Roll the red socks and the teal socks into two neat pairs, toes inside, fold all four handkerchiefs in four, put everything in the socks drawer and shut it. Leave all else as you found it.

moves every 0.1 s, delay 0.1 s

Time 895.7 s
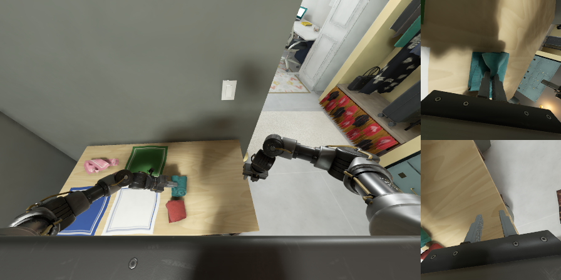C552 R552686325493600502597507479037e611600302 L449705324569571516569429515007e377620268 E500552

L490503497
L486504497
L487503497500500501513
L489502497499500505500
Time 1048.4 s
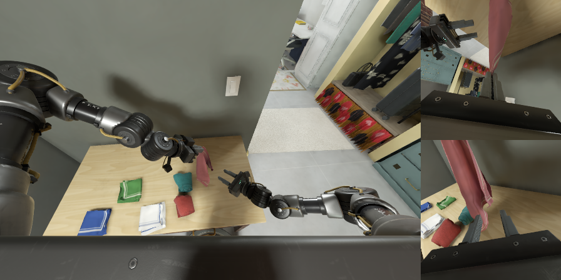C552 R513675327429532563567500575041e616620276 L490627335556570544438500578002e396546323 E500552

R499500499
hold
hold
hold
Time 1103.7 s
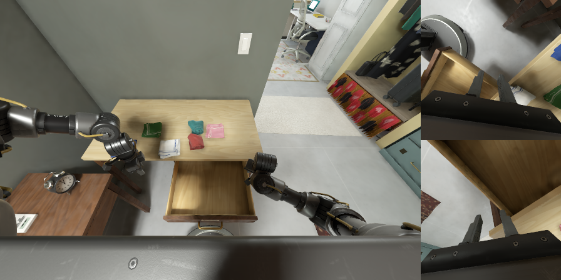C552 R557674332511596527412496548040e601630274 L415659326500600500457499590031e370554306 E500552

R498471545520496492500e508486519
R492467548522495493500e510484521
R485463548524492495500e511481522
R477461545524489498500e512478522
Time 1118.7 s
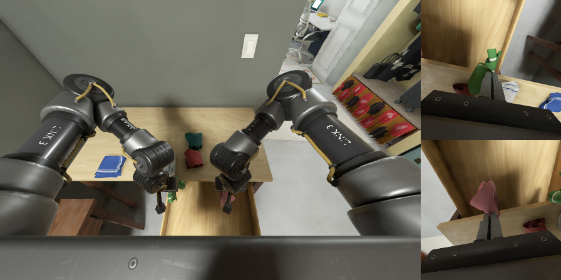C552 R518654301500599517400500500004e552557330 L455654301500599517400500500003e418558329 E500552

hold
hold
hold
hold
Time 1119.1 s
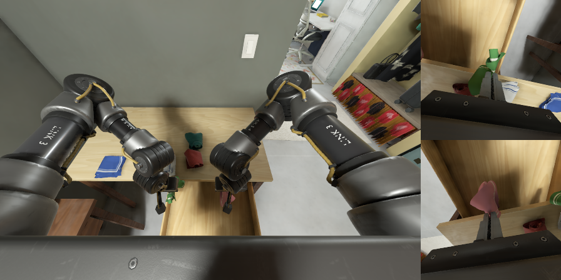C552 R518654301500599517400500500004e552557330 L455654301500599517400500500003e418558329 E500552

hold
hold
hold
hold
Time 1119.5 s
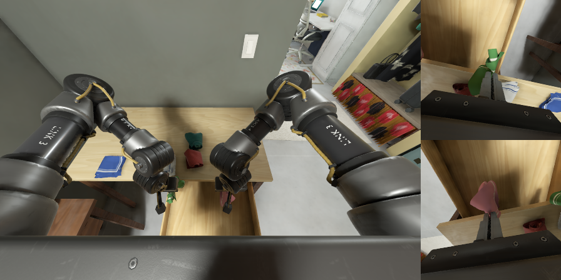C552 R518654301500599517400500500004e552557330 L455654301500599517400500500003e418558329 E500552

hold
hold
hold
hold
hold
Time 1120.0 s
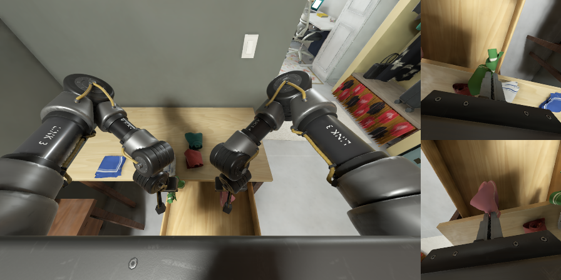C552 R518654301500599517400500500004e552557330 L455654301500599517400500500003e418558329 E500552

hold
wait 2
R498511498 L498511495
R495522496 L496522491
R494527495499500500500 L495527490499500500500
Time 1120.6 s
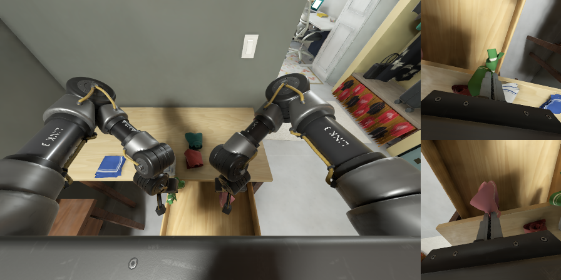C552 R517659301500599517400500500004e551561329 L454659299500599517400500500003e417563329 E500552

R494526496 L495526491
R495524498499500500500 L495525496499500500500
R496522501499500500500 L495523503499500500500
R496522503499500500500 L494522507499500500500
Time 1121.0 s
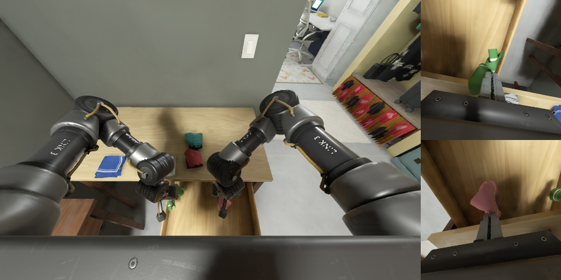C552 R515668300500599515400500500004e551569328 L453668298500599515400500500003e414572326 E500552

R497521503 L494521508499500500500
R501518501499500501500 L499518506499500501500e492510494
R507515500499500502500 L505514503e507507498
R511513500500500503500 L509512501500500502500
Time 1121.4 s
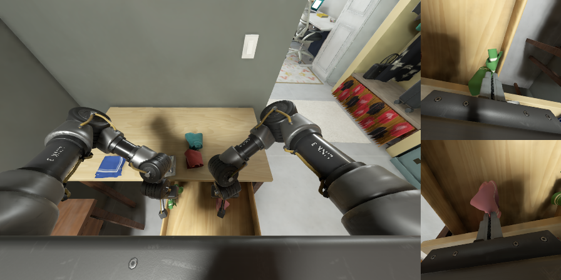C552 R515678301499599514400499500004e556578326 L452678300499599514400499500003e408580322 E500552

R512513500500500503500 L509513500500500503500
R513513500500500504500 L510513499500500503500
R514512500500500504500e537518493 L512512499500500503500
R516512500500500504500e540519491 L514512498500500504500
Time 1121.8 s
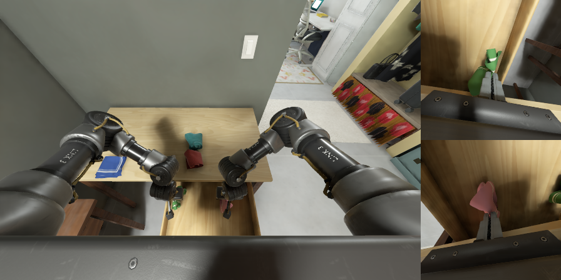C552 R520683301495599514400495500004e567584325 L456684300495599514400495500003e417584323 E500552

R517513500500500504500 L515512498500500504500
R517513500501500505500 L515512498500500504500
R515512500500500505500e539513486 L513513498501500504500
R515513500500500504500e542517482 L513514497501500504500
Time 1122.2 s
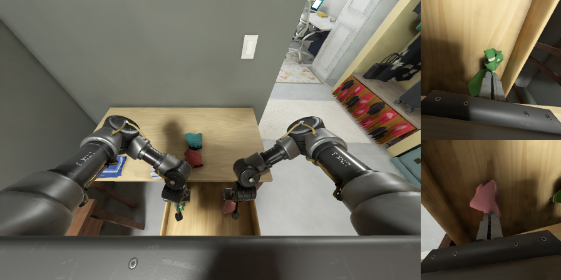C552 R527689301488598514401488500004e583590320 L462689299489598514401489500003e428589323 E500552

R516515499500500504500e539516481 L514515497500500504500
R517517499500500504500e535512482 L514516498500500504500
R516515500500500504500 L513515498500500503500
R510510500 L508509498
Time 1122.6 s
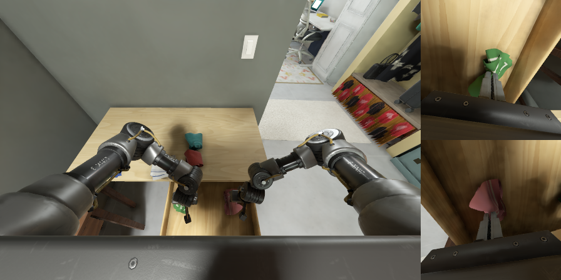C552 R534696301483598514401483500004e597595313 L468696298483598514401483500003e438595320 E500552

R503503500 L502503499
hold
L499500500
hold
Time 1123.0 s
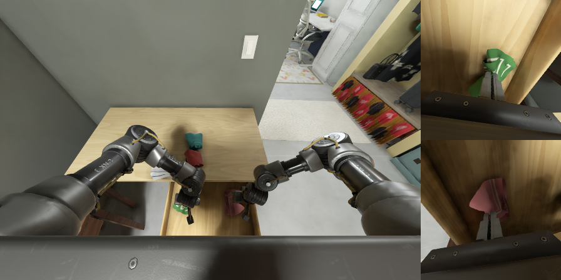C552 R535696301483598514402483500004e600596312 L469696298483598514401483500003e439596320 E500552

hold
R506506500e509506492 L507502499
R511513500e517513484 L513504497
R514517500e517512483 L516504496
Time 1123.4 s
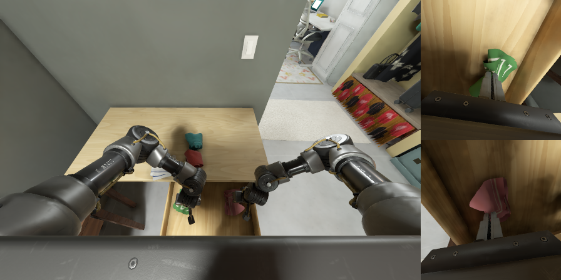C552 R537699301483598514402483500004e603598309 L471697298483598514401483500003e442596319 E500552

R514516500 L517503496
R512514500500500499500 L516502497
R509511499501500498500 L514502496
R508509499501500498500 L514501497
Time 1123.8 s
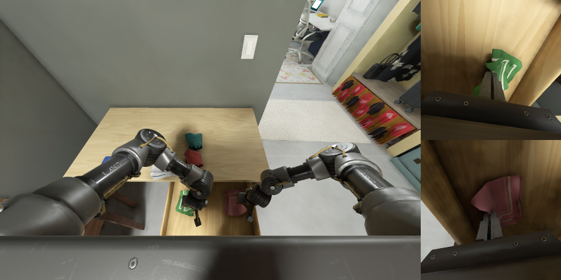C552 R541705301484598514401483500004e605600306 L477698296483598514401483500003e446598318 E500552

R508508500500500497505 L514501496
R506505501500500497500 L514501497
R502502500500500497508 L513501498
R500500500500500497500 L512501498
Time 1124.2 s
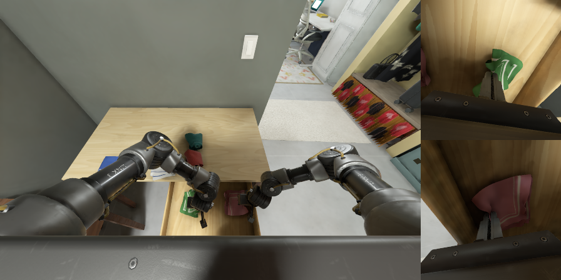C552 R544708301488598514401488500004e605602305 L483699295483598514401483500003e453599316 E500552

R499500500500500497514 L512500498
R500500500500500497500 L512500498
R500500500500500497500 L511500498
L507501498
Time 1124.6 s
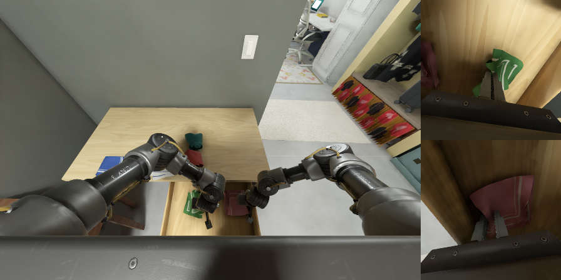C552 R544708301492599514400492500018e602602306 L488699294483598514401483500003e457600314 E500552

R500499500500500499500
L500500500
hold
hold
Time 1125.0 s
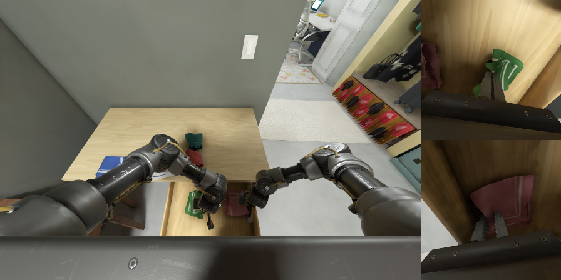C552 R544707301493599514400493500018e601602307 L489699294483598514401483500003e458600314 E500552

R501491500500500498500 L502501500
R501483499500500496503 L504503500
R501478499500500495500 L506504500
R501476498500500495508 L506503500
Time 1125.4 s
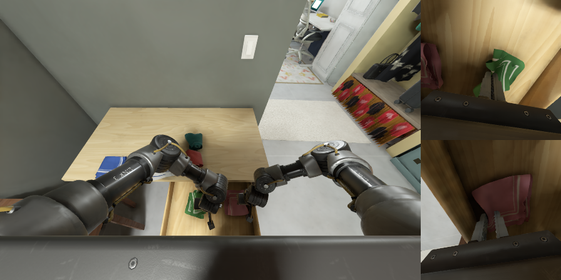C552 R545702300497599514400497500021e599600309 L490700294483598514401483500003e459601313 E500552

R501466500499500497500e490480517 L508503500501500500500
R501456499498500499505e492471520 L510504500
R501449500497500499500 L511505499501500500500
R503450501497500499505 L510505500501500500500
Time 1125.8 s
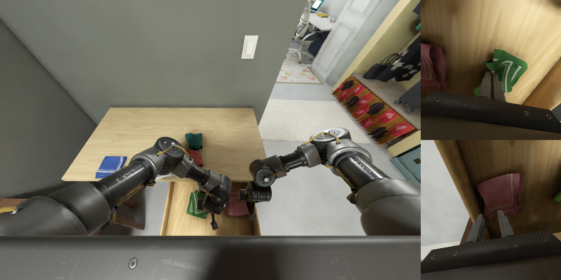C552 R545684300499599512400499500031e596589317 L494702294483597515401483500003e463602311 E500552

R514457510497500499500 L510504500
R526466519497500499505 L511503501
R533470523497500500500 L513503501
R532472523497500500505 L512503501
